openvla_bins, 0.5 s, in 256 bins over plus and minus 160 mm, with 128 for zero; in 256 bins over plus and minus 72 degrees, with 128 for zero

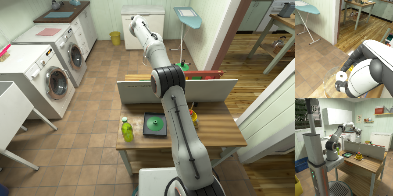R 23 -353 970, -18 30 94, 91 -30 27, 14, tips 21 41 177, 22 90 178, 10 63 93, -14 60 82, -31 58 75. Base. Camera 827, 0 -67 -74

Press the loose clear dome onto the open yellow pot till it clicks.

175 172 71 128 141 142 0 128 128 128 128 128 128 128 128 128 128 128 128 128 128 128 128 128 128
